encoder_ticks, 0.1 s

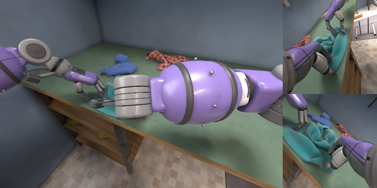R joints 124 12 -91 118 43 -99 99, 483 77 24, 13 1 -99, 99 5 13, 28, tips 15 25 124, 21 69 125, 4 69 125, -12 69 122. L joints 110 73 -71 102 111 -63 -43, 512 269 20, 1 -3 -100, -43 90 -3, 28, tips 15 -26 125, 21 -68 126, 4 -68 125, -13 -69 122. Torso joints 254. Base. Head 10 42. Camera 213 15 343, 73 13 -67, 17 -98 0
3456,2188,1011,3395,2532,923,3180,28,15,25,124,21,69,125,4,69,125,-12,69,122,3297,2882,1236,3206,3310,1331,1563,28,15,-26,125,21,-68,126,4,-68,125,-13,-69,122,254,0,0,2048,2162,2526

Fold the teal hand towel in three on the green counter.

3455,2188,1010,3392,2530,925,3178,28,15,27,124,21,68,125,4,68,125,-12,67,122,3293,2879,1235,3202,3310,1334,1560,28,15,-26,125,21,-69,125,4,-68,125,-13,-69,122,254,0,0,2048,2163,2525
